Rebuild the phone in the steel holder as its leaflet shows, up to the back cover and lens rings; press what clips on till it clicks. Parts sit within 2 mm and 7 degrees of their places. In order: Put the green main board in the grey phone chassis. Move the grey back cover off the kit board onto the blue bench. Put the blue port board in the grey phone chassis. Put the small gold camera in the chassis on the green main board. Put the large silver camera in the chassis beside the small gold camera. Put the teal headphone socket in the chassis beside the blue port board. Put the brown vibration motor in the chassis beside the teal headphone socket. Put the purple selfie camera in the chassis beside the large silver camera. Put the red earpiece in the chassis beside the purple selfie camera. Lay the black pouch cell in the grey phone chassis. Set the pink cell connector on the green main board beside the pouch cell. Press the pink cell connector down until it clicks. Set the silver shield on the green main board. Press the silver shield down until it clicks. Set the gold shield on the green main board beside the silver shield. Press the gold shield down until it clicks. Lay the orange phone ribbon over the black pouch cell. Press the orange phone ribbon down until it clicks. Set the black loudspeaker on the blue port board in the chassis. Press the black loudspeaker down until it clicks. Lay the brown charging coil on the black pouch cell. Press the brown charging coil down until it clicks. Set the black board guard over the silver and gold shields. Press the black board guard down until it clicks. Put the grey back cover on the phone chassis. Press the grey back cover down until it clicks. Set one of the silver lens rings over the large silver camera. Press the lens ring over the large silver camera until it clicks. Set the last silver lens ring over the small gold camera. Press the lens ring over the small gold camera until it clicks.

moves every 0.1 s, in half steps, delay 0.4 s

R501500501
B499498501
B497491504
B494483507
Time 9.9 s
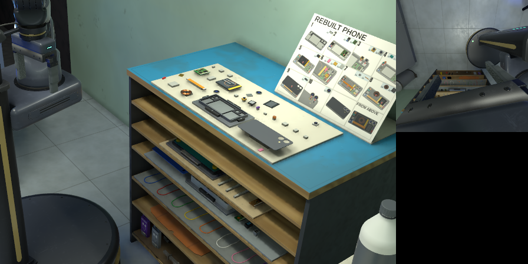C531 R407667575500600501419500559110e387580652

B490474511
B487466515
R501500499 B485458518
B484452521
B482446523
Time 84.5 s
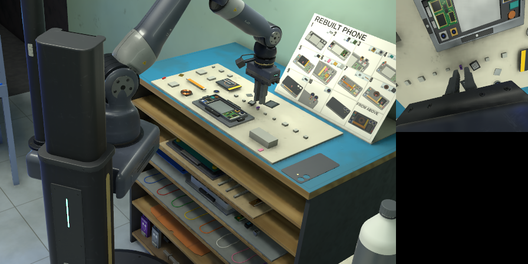C531 R563715658500600500440500580014e507602626

R498514496
hold
R499502499
R499500499501500501493
hold
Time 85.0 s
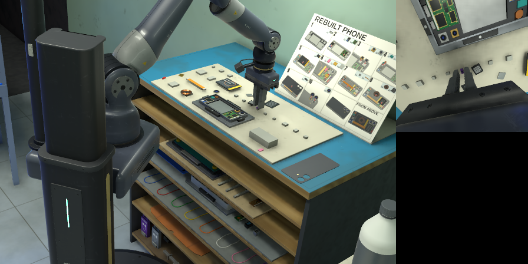C531 R562719657500600499440500580014e508603626

R500498500500500500500
hold
hold
hold
R499492499
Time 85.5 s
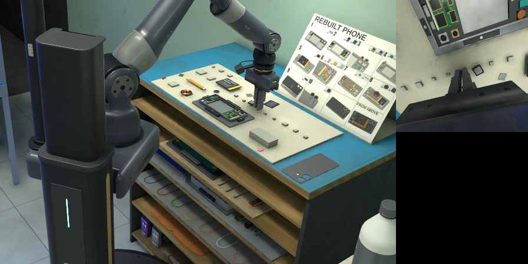C531 R562719657499600500440500580006e508603626

R496484496
R485476484
R473472467
R455476449
R441486434
R438498428
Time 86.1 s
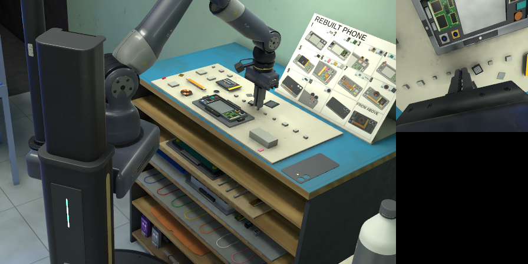C531 R562717656500600500440500580006e508603626

R444508436
R464512459
R482510478
R494508492
R496504496
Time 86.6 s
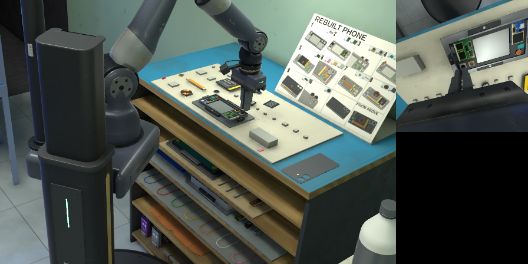C531 R548714641500600500440500580006e498593617

hold
hold
hold
R500502500
R500504500
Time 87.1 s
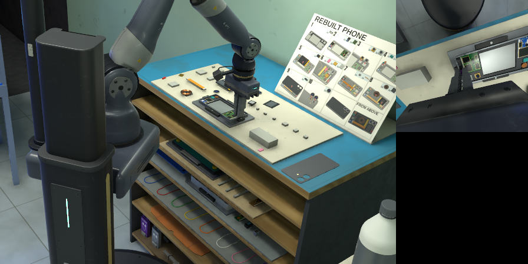C531 R544716637500600500440500580006e497591614

hold
hold
R499500499
R500500497500500500509
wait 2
R500500500
